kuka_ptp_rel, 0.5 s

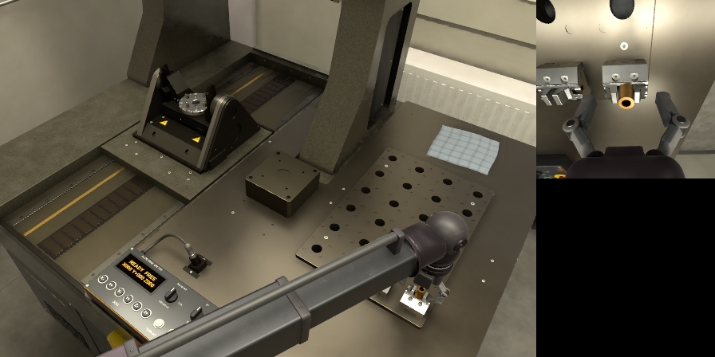R joints -21 211 194 0 -90 -25, 878 316 923, 0 1 -100, 71 -70 0, 66. Torso joints 618. Camera 488 -152 1737, 10 72 -69, 99 -14 0

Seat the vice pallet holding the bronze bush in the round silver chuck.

SET_torso({t1 -23.2})
